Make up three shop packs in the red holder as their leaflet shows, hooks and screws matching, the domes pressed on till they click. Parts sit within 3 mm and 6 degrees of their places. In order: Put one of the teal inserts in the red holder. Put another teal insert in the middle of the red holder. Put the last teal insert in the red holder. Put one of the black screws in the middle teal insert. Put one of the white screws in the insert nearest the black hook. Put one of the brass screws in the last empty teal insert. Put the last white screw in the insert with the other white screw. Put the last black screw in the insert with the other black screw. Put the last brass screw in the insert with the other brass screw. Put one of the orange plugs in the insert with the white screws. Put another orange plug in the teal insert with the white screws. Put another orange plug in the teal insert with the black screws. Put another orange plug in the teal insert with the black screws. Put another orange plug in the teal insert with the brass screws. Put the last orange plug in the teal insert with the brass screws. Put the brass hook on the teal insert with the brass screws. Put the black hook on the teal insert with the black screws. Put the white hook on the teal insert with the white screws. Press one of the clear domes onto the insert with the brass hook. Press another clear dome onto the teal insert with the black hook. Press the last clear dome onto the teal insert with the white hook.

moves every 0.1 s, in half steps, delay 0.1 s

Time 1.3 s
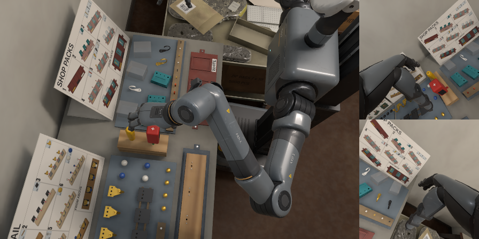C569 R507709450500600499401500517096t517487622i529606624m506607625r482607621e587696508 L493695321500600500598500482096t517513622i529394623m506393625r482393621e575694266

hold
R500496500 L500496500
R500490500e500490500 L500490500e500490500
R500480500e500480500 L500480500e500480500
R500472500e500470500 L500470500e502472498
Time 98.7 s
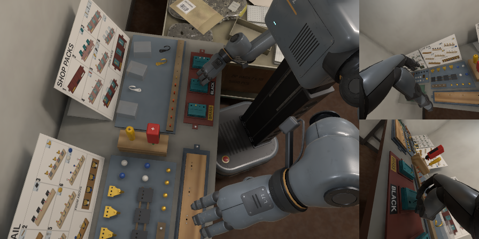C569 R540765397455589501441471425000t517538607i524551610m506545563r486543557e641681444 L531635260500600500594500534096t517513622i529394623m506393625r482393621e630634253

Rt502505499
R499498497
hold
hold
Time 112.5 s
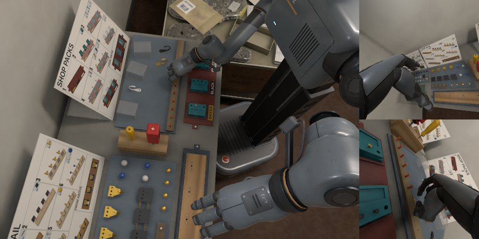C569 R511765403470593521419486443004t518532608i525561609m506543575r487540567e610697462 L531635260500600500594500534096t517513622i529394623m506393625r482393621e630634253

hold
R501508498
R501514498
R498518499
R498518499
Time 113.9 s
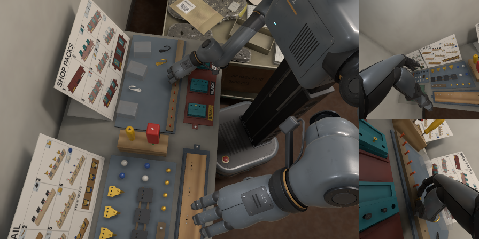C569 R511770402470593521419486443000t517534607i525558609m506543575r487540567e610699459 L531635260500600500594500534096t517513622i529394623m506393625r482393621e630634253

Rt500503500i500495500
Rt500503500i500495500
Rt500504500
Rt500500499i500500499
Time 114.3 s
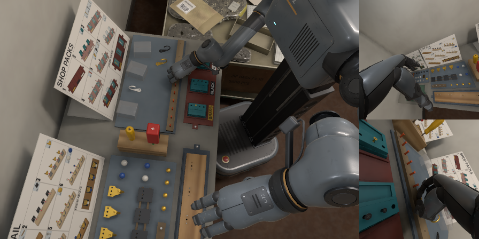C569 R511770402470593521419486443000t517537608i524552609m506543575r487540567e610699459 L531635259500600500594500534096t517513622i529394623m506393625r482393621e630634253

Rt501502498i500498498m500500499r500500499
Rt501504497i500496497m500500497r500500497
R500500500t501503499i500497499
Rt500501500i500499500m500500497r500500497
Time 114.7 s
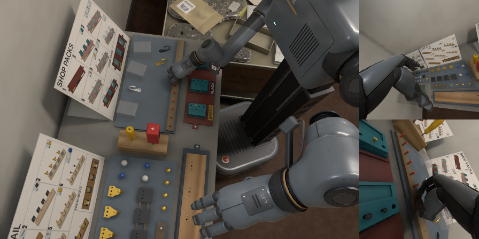C569 R511770402470593521419486443000t517538607i524552608m506543573r487540565e610699459 L531635260500600500594500534096t517513622i529394623m506393625r482393621e630634253

Rm500500497r500500497
Rm500500497r500500497
Rt501502499i500498499m500500497r500501498
hold
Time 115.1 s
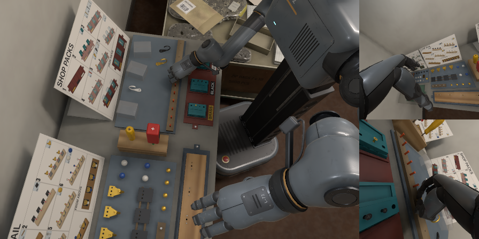C569 R511770402470593521419486443000t517538607i524552608m506544568r487541561e610699459 L531635260500600500594500534096t517513622i529394623m506393625r482393621e630634253

R500498500r500501499
R500488500
R503476499
R512472485497498501500t500502499
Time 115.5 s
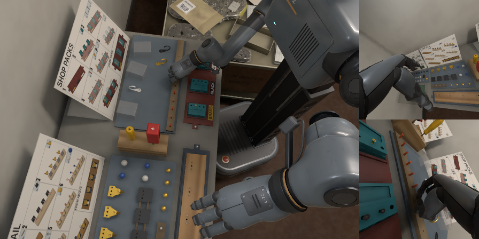C569 R511767402470593521419486443000t517538607i524552608m506543568r487541560e610698460 L531635260500600500594500534096t517513622i529394623m506393625r482393621e630634253

R525472469497492503500
R539480446498488506500
R550490429498484506500e523498483
R557494423496482505500e522498482
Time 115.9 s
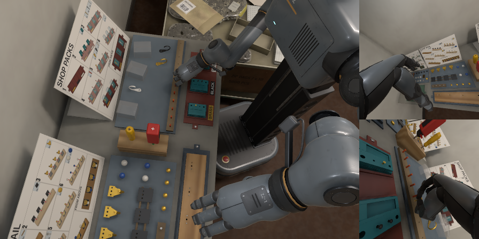C569 R519763391465592516424483437000t517538607i524552608m506543568r487541560e615697458 L531635260500600500594500534096t517513622i529394623m506393625r482393621e630634253

R557494421495482507500e523498479
R557494423495482507500
R553494426495482507500
R545500438496486505500m500501500
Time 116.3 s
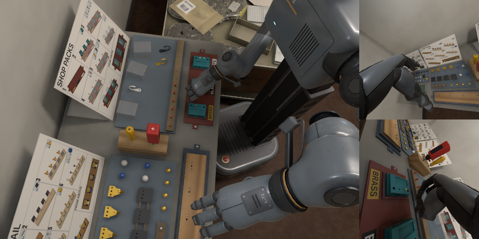C569 R531761373458591508435477428000t517538607i524552608m506543568r487541560e620697453 L531635260500600500594500534096t517513622i529394623m506393625r482393621e630634253

R535508453497488503500
R521514474
R508516490
R501512498e487504506
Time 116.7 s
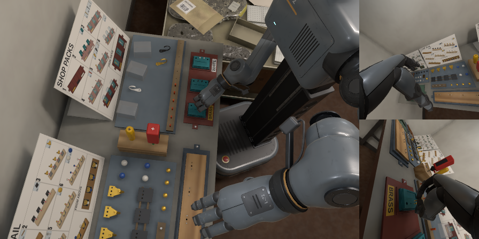C569 R536764366457590505439475425000t517538607i524552608m506544568r487541560e621697450 L531635259500600500594500534096t517513622i529394623m506393625r482393621e630634253

Re482504513
R499502502
R499502502
hold
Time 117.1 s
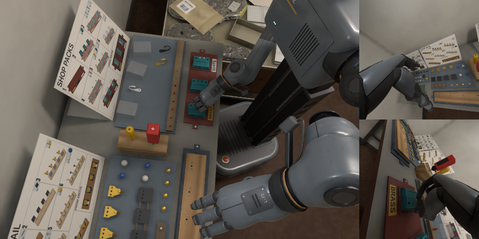C569 R536765366457590505439475425000t517538607i524552608m506544568r487541560e619698452 L531635260500600500594500534096t517513622i529394623m506393625r482393621e630634253

hold
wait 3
R503500503499500502500
R506502507500498504500
R504504506
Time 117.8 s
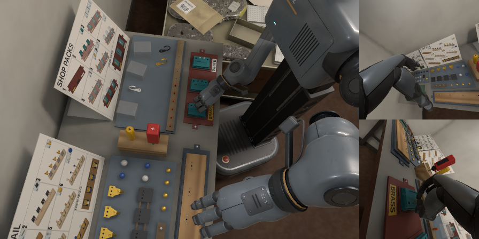C569 R537765367455589505440474425000t517538607i524552608m506544568r487541560e619697452 L531635259500600500594500534096t517513622i529394623m506393625r482393621e630634253

R500504504
R499504502
R498504499
R500504500
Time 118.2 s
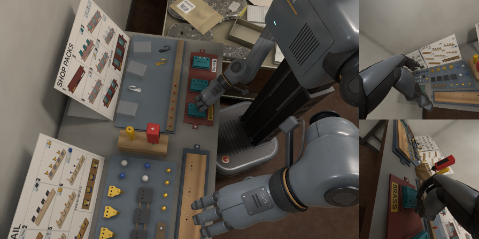C569 R537765368455589505440474424000t517538607i524552608m506544568r487541560e619697453 L531635260500600500594500534096t517513622i529394623m506393625r482393621e630634253

R500504500
hold
hold
R500508500
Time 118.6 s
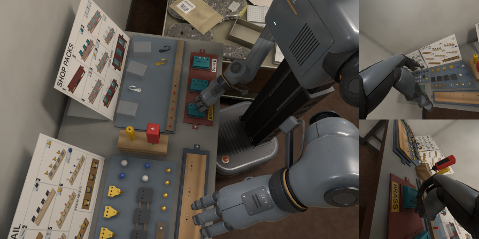C569 R537766367455589505440474424000t517538607i524552608m506544568r487541560e618697453 L531635260500600500594500534096t517513622i529394623m506393625r482393621e630634253

R500514500t501501500
Rt500501500i500499500
Rt500499500i500501500
Rt500498500
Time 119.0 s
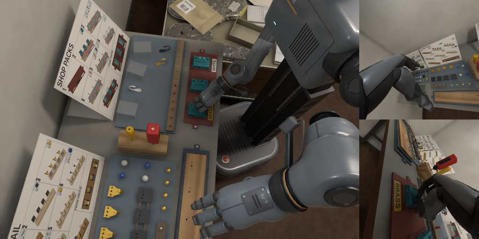C569 R536768367455589505440474424000t517538607i524552609m506544568r487541560e618698452 L531635260500600500594500534096t517513622i529394623m506393625r482393621e630634253

Rt500497500i500503500
Rt500493500i501508500m500500503r500499503
R500500500t500495500i501508500m500499505r500499505
Rt500497501m500500505r500499505
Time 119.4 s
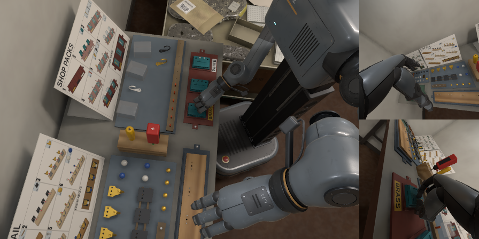C569 R537768367455589505440474424001t517533607i525557608m506544569r487541562e618698452 L531635260500600500594500534096t517513622i529394623m506393625r482393621e630634253

Rm500500504
Rr500500502
Rm500500502
hold
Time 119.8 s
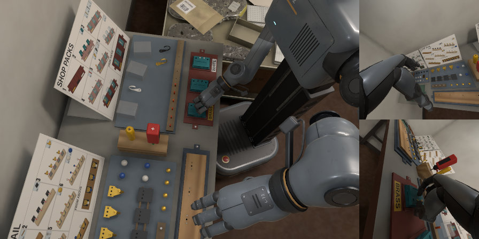C569 R537768367455589505440474424004t517532607i525561608m506544575r487540566e618698452 L531635260500600500594500534096t517513622i529394623m506393625r482393621e630634253

Rt501499501
hold
R502496501
R502490501
R503480499
R504474500
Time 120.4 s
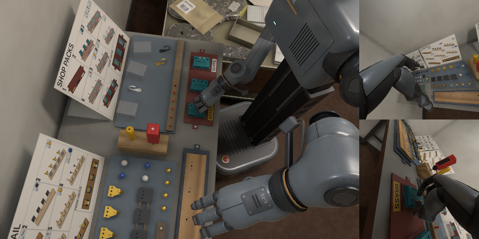C569 R537765367455589505440474424004t518531608i525561608m506544575r487540566e619697453 L531635260500600500594500534096t517513622i529394623m506393625r482393621e630634253

R504478500t499500499
R502484501
R500490500
hold
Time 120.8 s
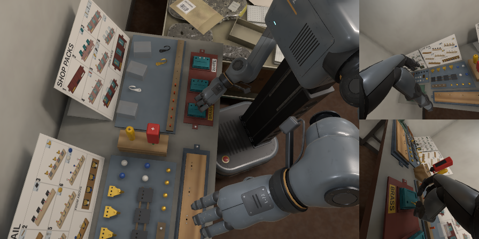C569 R538762367455589505440474424004t517531607i525561608m506544575r487540566e620696453 L531635260500600500594500534096t517513622i529394623m506393625r482393621e630634253

R500498500
hold
hold
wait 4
R498502499501504498500t501501500i500499500
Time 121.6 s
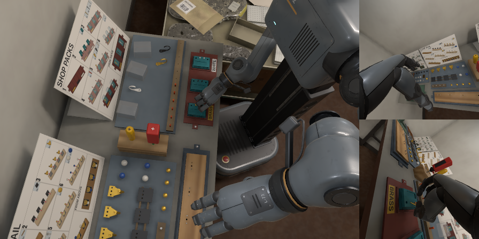C569 R538761367455589505440474424004t517531607i525561608m506544575r487540566e621696453 L531635260500600500594500534096t517513622i529394623m506393625r482393621e630634253

R496502500502510494500t501503499i500497499m500500498r500500499
R491506501503516491500t500501500i500499500m500499500r500500501e496510483
R489508500503520486500t500503499i500498499m500500499r500500499e482516485
R490508503504520484500t500499501i500501501m500500501r500500501e476516489
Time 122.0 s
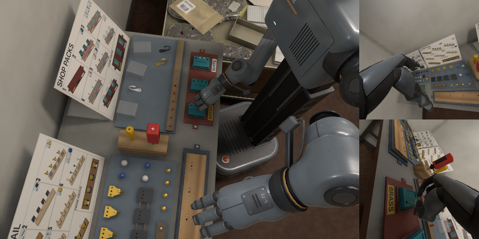C569 R536763368461591510432478430001t517533607i525559608m506544574r487540566e619698450 L531635260500600500594500534096t517513622i529394623m506393625r482393621e630634253

R490506503505518487500e473514492
R493504502503512491500e475512497
R497502501502506494500e482508502
Re485506507
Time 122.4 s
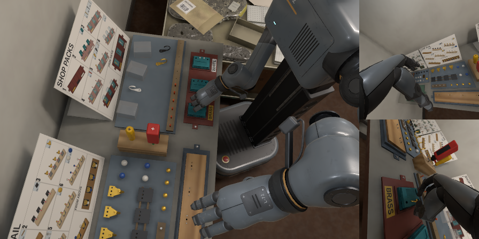C569 R535764368470594516423486438003t518532608i525560609m506544575r487540567e614700449 L531635260500600500594500534096t517513622i529394623m506393625r482393621e630634253

R498500499500502500500e485504507
R497500501e490502505
hold
hold
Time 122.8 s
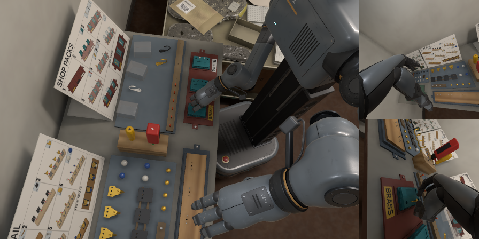C569 R535764368471594517422487438003t518532608i525560609m506544575r487540567e612701451 L531635260500600500594500534096t517513622i529394623m506393625r482393621e630634253

hold
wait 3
R500506500500496500500
R503512499500494500500
R503514499
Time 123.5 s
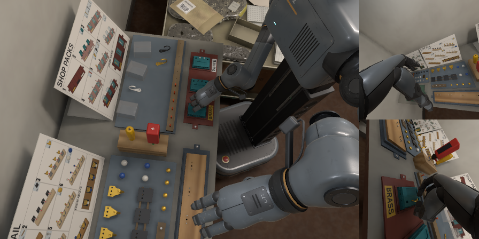C569 R535765368471594516424487437003t518532608i525560609m506544575r487540567e612701451 L531635260500600500594500534096t517513622i529394623m506393625r482393621e630634253

R500514500500498500500
R498512499
R500512500
hold
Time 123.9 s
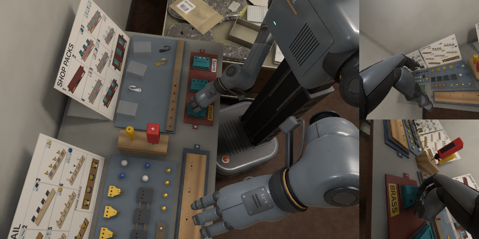C569 R535768368470594516424487436003t517532607i525560609m506544575r487540567e611701451 L531635260500600500594500534096t517513622i529394623m506393625r482393621e630634253

hold
Rt500503500i500497500
Rt500505500i500495500
hold
Rt500503500i500495500
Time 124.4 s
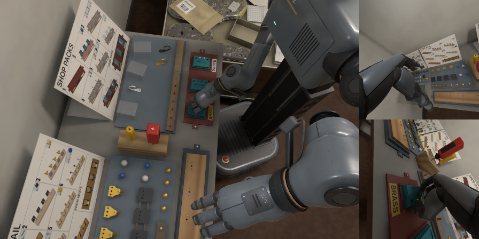C569 R535768368470594516424487436000t517536607i525556609m506544575r487540567e611701451 L531635260500600500594500534096t517513622i529394623m506393625r482393621e630634253

Rt500503500i500495500
Rt500503500
Rt500503500
Rt500500499
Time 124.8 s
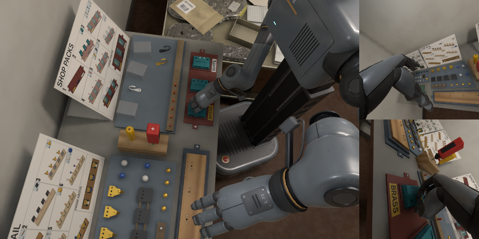C569 R535768368470594516424487436000t517538608i524552609m506544575r487540567e611701451 L531635260500600500594500534096t517513622i529394623m506393625r482393621e630634253

Rt501502498i500498498m500500499r500500498
Rt501504498i500496498m500500497r500500497
Rt501504498
Rm500500497r500500497
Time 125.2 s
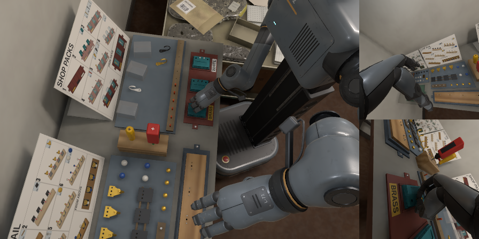C569 R535768368470594516424487436000t517538607i524551608m506544573r487540565e611701451 L531635260500600500594500534096t517513622i529394623m506393625r482393621e630634253

Rm500500497r500500497
Rt501503499i500498499m500500497r500500497
Rm500500497r500500497
Rm500500497r500501498
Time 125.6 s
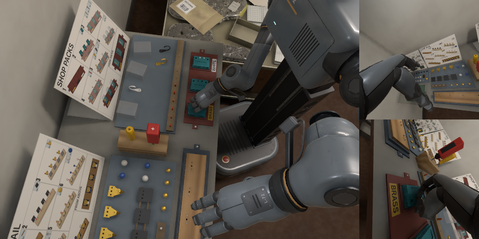C569 R535768368470594516424487436000t517538608i524551608m506544569r487540561e611701451 L531635259500600500594500534096t517513622i529394623m506393625r482393621e630634253

R500498504t501504498i500497499m500500497r500501498
R502496505r500501498
R506496502t501503498i500498499
R511498498t501502499r500500501
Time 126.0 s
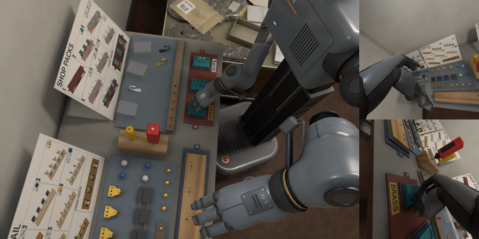C569 R536768369470594516424487436000t517538608i524551609m506544566r487542559e611701452 L531635260500600500594500534096t517513622i529394623m506393625r482393621e630634253

R512498492m500500502
R511500489r500500502
R506504489
R502504494t500502499i500499499
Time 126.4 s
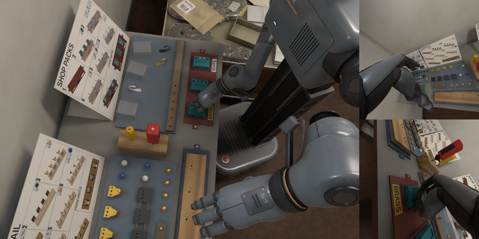C569 R538768367470594516424487436000t517538608i524551609m506544568r487541560e612701450 L531635260500600500594500534096t517513622i529394623m506393625r482393621e630634253

R499502497t500501500i500499500
R500502500t500499500i500501500m500500499r500500499
Rt500498500i500502500
Rt500497500i500503500
